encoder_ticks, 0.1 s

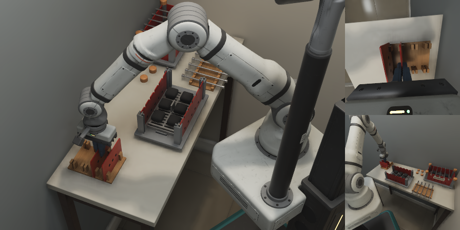R joints -55 43 97 0 39 -69, 386 462 75, 0 0 -100, 84 55 0, 3. Torso joints 545. Base. Camera -520 819 1271, 56 -39 -73, -57 -82 0
1425,2539,3157,2049,2494,1267,3,545,0,0,2048

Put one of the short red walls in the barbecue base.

1425,2511,3156,2049,2523,1266,0,545,0,0,2048
